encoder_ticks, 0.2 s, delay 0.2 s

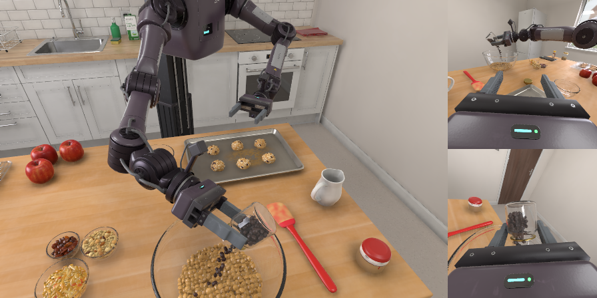R joints 33 47 27 40 -52 -3 -17, 654 -676 210, 97 -1 -25, 12 -87 48, 61. L joints 65 13 -110 85 22 15 -113, 431 -255 172, 6 -100 0, -100 -6 0, 82. Torso joints 854. Camera 770 -935 597, -42 69 -59, 85 53 0
2428,2584,2352,2497,1462,2016,1859,61,2790,2197,799,3010,2297,2223,768,82,854

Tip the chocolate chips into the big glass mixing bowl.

2471,2581,2410,2444,1438,2020,1966,51,2790,2197,799,3010,2297,2223,768,82,854
